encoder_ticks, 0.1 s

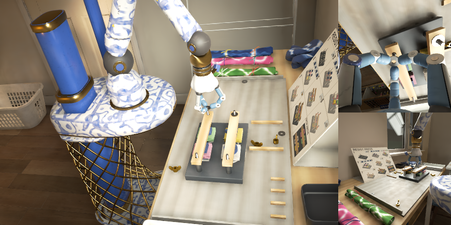R joints -26 16 -43 130 17 39 22, 385 -74 116, 0 0 -100, 63 -78 0, 17, tips 0 -18 132, 14 8 132, -15 8 133. Torso joints 521. Base. Camera 604 -1027 830, -29 76 -58, 96 23 -18
1749,2234,1558,3528,2245,2494,2297,17,0,-18,132,14,8,132,-15,8,133,521,0,0,2048

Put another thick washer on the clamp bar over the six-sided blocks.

1747,2235,1559,3531,2245,2488,2298,3,0,-15,131,10,5,130,-10,6,130,521,0,0,2048
